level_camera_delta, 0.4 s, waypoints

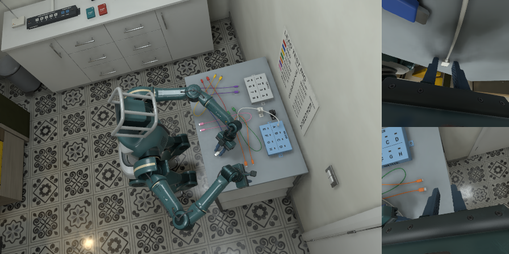R 49 1530 356, 42 90 9, 19 1 -98, 25. L -105 1684 553, -50 76 -42, 63 -1 -78, 29. Base. Camera 1699, -15 91 39, 99 16 0

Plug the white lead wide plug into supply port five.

R500500500 L500500500500500500471 B500500500
